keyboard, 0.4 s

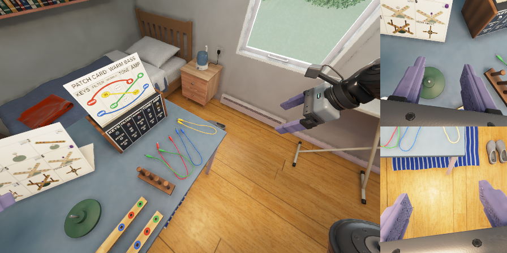R 303 331 279, -36 89 28, 46 -10 88, 94. L -432 333 28, -24 77 59, 93 -1 38, 50. Base. Camera 688, 0 81 59, 100 0 0

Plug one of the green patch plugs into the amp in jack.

R> a49 f33 w36 i2 e6 j9
